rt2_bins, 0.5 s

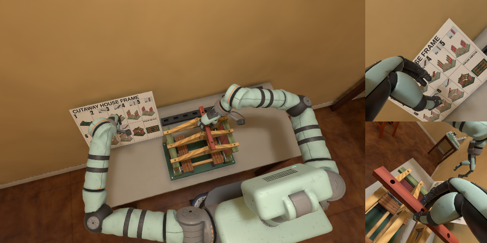R 403 75 366, -1 -1 -100, 0 100 -1, 13, tips 13 27 106, 18 52 106, 4 52 105. L 512 440 332, -5 0 -100, -100 4 5, 31, tips 13 -17 104, 18 -62 105, 3 -61 105. Base. Camera 88 247 1175, 41 -9 -91, -25 -97 -2

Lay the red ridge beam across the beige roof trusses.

0 125 143 124 128 128 128 254 128 128 128 128 128 128 128 128 128 128 128 128 128 128 128 155 128 128 128 128 128 128 128 128 128 128 128 128
